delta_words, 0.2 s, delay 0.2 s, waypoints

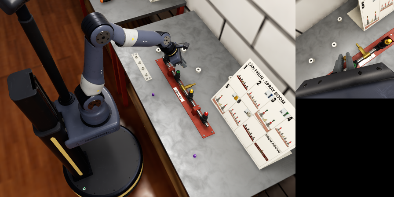R 189 980 848, 58 82 4, 7 0 -100, 11. Base. Camera 1130, 0 84 54, 100 0 0

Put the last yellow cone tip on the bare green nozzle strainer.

R left 28 down 5 near 22 tipaway 0 close 4 B500500500
